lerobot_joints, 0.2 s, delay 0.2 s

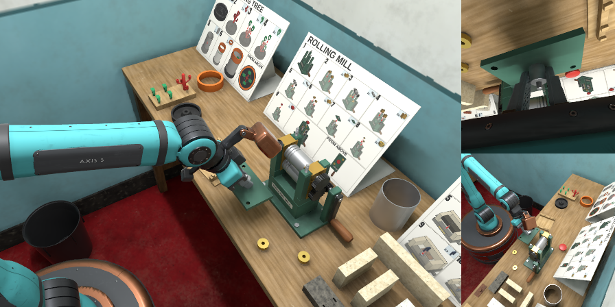R joints 16 -14 122 0 39 -1, 600 -151 115, 53 -15 -83, 26 96 0, 23. Camera 226 -553 800, 43 53 -73, 77 -64 0
{"j1.pos": 15.7, "j2.pos": -14.1, "j3.pos": 122.0, "j4.pos": 0.2, "j5.pos": 38.6, "j6.pos": -0.6, "grip.pos": 21}

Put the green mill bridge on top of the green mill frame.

{"j1.pos": 16.8, "j2.pos": -12.6, "j3.pos": 107.8, "j4.pos": 0.9, "j5.pos": 50.8, "j6.pos": -1.9, "grip.pos": 0}
